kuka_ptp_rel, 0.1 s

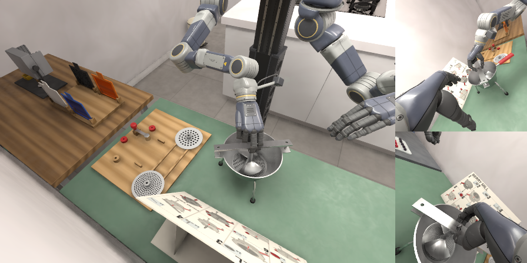R joints -13 69 -67 71 31 -63 41, 519 234 181, 18 15 -97, 75 63 23, 23, tips 15 27 124, 24 65 125, 7 65 125, -10 43 56, -22 41 51. L joints 83 59 -34 85 97 -103 -49, 405 443 277, 26 -23 -94, -69 63 -35, 96, tips 15 12 123, 21 -106 124, 4 -106 125, -13 -107 122, -28 -104 102. Torso joints 653. Base. Camera 916 357 710, -49 -43 -76, -60 80 -5

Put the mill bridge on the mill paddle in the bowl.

R: PTP_REL {A1 0.06, A2 -0.12, A3 0.01, A4 0.00, A5 -0.18, A6 0.32, A7 0.08}
R: GRIP(8.0)
L: PTP_REL {A1 0.00, A2 -0.01, A3 0.00, A4 0.07, A5 0.01, A6 0.00, A7 0.05}
